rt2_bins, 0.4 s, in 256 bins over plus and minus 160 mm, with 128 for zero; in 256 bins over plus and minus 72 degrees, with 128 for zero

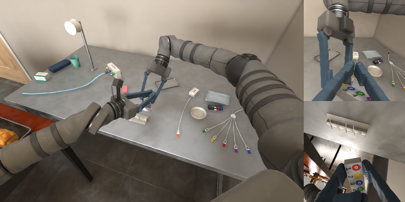R 555 -223 135, -42 59 -68, -47 -79 -39, 33. L 522 -227 184, 33 -91 -23, -94 -34 1, 1. Camera 94 -34 610, 65 -30 -70, -42 -91 0

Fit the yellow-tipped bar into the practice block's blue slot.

0 128 128 128 128 128 128 255 127 130 125 128 128 128 252
